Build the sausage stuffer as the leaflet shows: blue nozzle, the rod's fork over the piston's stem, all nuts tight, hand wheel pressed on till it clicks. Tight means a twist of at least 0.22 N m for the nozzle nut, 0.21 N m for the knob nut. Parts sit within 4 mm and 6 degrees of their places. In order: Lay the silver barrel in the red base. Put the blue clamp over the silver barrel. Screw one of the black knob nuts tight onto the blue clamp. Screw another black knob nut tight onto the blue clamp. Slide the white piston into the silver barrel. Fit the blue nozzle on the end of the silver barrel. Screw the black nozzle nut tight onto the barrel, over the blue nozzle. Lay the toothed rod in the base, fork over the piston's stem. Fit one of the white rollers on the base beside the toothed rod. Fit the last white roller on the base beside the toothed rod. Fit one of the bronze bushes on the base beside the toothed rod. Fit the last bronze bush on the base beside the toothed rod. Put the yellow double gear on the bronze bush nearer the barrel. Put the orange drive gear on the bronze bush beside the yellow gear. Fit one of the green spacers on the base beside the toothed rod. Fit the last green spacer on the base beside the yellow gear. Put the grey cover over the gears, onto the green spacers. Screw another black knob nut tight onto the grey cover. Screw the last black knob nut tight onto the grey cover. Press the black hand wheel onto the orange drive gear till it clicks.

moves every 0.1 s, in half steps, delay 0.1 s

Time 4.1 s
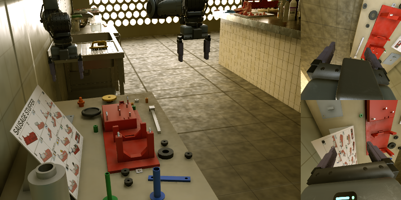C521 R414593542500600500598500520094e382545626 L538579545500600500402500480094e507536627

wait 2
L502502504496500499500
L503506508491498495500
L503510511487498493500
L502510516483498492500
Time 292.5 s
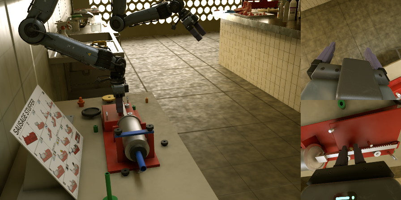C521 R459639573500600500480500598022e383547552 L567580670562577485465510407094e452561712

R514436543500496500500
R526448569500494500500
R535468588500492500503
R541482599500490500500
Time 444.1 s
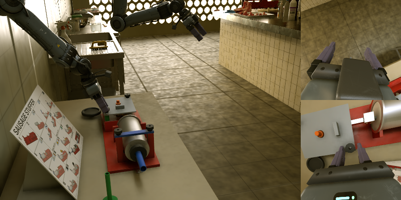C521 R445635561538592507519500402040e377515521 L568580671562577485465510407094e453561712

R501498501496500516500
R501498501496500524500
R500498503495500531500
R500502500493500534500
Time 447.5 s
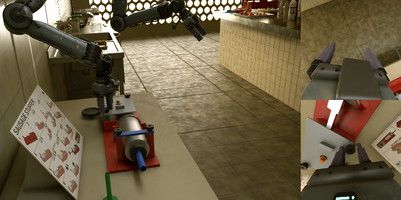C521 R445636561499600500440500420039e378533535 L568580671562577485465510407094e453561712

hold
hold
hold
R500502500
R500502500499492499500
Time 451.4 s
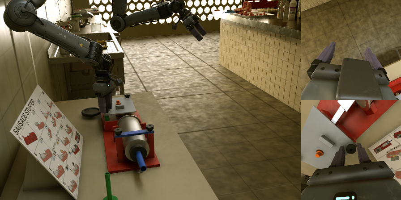C521 R445637561501600499486499401039e387528524 L568580671562577485465510407094e453561713

R499500501500402503500
R501500499500402500500
R500500500500402500500
R499500499500402500477
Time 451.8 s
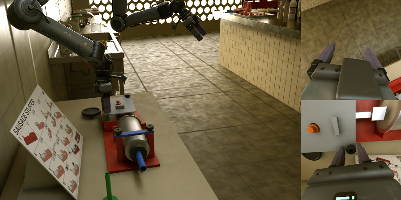C521 R445637561500600499557499418039e394525518 L568580671562577485465510407094e453561713

R500500500500402500500
R500500500500410500500e515494490
R499500501501446501500
R500500500501488501500
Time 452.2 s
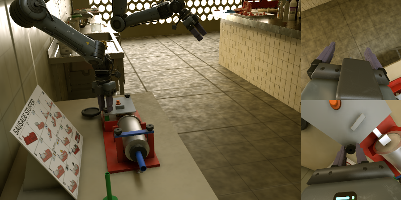C521 R445637561500600499594499465028e397524516 L568580671562577485465510407094e453561712

R500500500500538500500
R500500500500580500500
R500500500500598500500
R500500500500598500500e474510522
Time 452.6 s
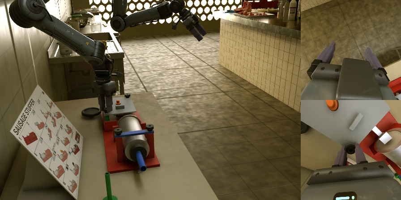C521 R445637561500600499567499425028e394525517 L568580671562577485465510407094e453561712

R500500500500598500500
R500500500500598500500
R500500500500598500500
R500500500499600499511e467514529
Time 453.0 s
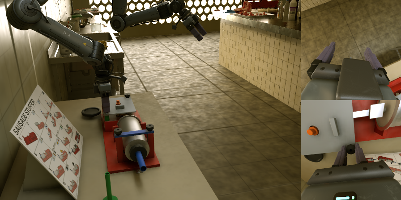C521 R445637561500600500498500400028e389527523 L568580671562577485465510407094e453561712

R500500500499598499500
R500500500500592500500
R500500500500556500500
R499500501500518500500
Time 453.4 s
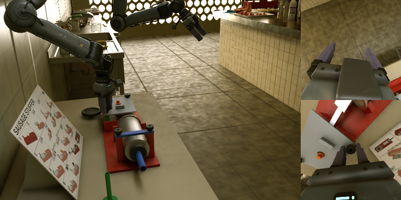C521 R445637561500600500440500420039e383530529 L568580671562577485465510407094e453561712

hold
hold
hold
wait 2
R501500499501494499500
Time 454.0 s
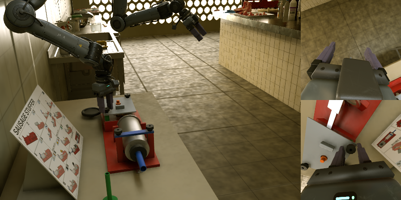C521 R445637561500600500439500420039e383530529 L568580671562577485465510407094e453561712

R501500499501458499500
R500500500500420500500e523488472
R501500499500406500500
R500500500500402500500
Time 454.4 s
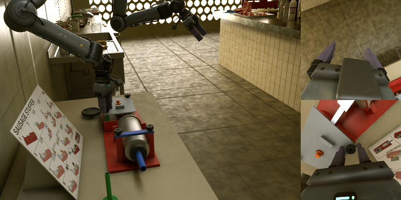C521 R445637561500600500485500401039e387528524 L568580671562577485465510407094e453561713

R500500500500402500500
R500500500500402500500
R500500500500402500500
R500500500500402500477e519492485
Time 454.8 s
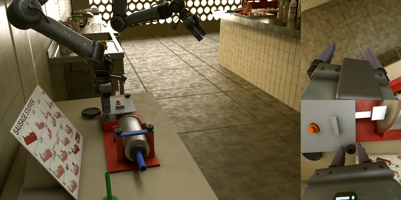C521 R445637561500600500549500413039e394525518 L568580671562577485465510407094e453561713

R500500500500402500500
R499500501500410500500
R500500500500444500500
R500500500500488500500
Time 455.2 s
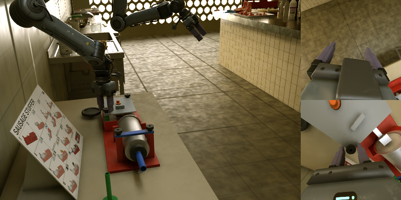C521 R445637561500600500593499463035e397524515 L568580671562577485465510407094e453561713

R500500500500540500500
R500500500500580500500
R500500500500596500500
R500500500500598500500e471510519
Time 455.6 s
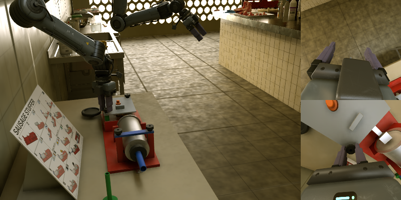C521 R445637561500600500573500432028e395525517 L568580671562577485465510407094e453561712

R500500500500598500500
R500500500500598500500
R500500500501598499500
R500500500501600499511e468512528
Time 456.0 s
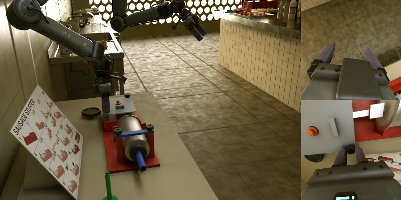C521 R445637561500600500497500400028e389527522 L568580671562577485465510407094e453561712

R500500500500600500500
R500500500500592500500
R500500500500556500500
hold
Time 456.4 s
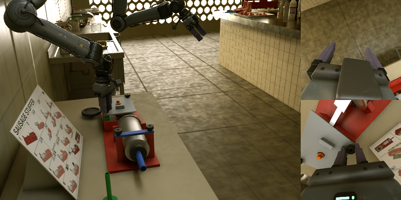C521 R445637561500600500441500419037e383530528 L568580671562577485465510407094e453561712

R500500500500502500500
hold
hold
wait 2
R500500500500492500500
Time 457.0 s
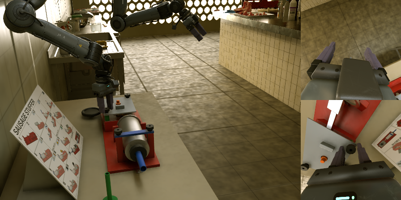C521 R445637561500600500439500421039e383530529 L568580671562577485465510407094e453561712

R500500500500458500500e511492486
R500500500500422500500
R501500499500404500500
R501500499500402500500
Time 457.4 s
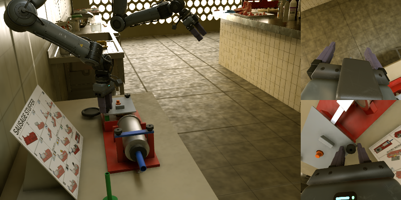C521 R445637561500600500485500401039e388528523 L568580671562577485465510407094e453561713

R500500500500402500500e525488477
R499500501500402500500
R499500501500402500500
R501500499500402500477
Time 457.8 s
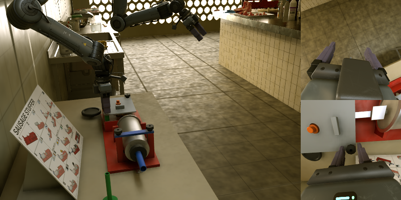C521 R445637562500600500548499412039e393525518 L568580671562577485465510407094e453561713

R500500500501402501500
R500500500501408501500
R500500500500444500500
R500500500500490500500e496502502
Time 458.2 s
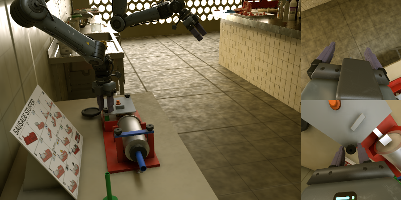C521 R445637561500600500594500465030e398523515 L568580671562577485465510407094e453561713

R500500500500540500500e483506509
R500500500500580500500
R500500500500596500500
R500500500500598500500
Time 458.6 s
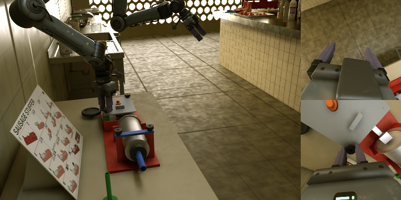C521 R445637561500600500573500431028e394525518 L568580671562577485465510407094e453561712

R500500500500598500500
R500500500500600500500e472510523
R500500500500598500500
R500500500500598500510
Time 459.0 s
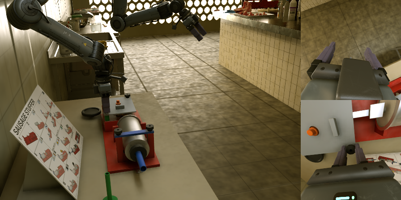C521 R445637561500600500497500400028e389527522 L568580671562577485465510407094e453561712

R500500500500598500500e467514532
R499498501500592500500
R499498501500558500500
R501500499
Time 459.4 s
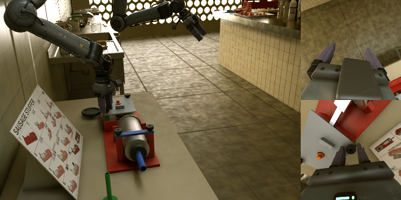C521 R445637562500600500439500421038e383530529 L568580671562577485465510407094e453561712

hold
hold
hold
hold
hold
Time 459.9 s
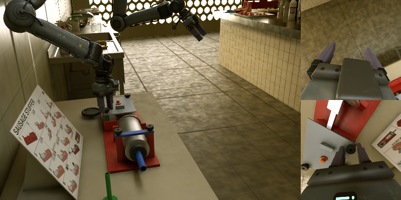C521 R445637561500600500438500421038e383530529 L568580671562577485465510407094e453561713

R499502501500494500500
R499502501500458500500
R500500500500420500500
R503498500500404500500e527486468
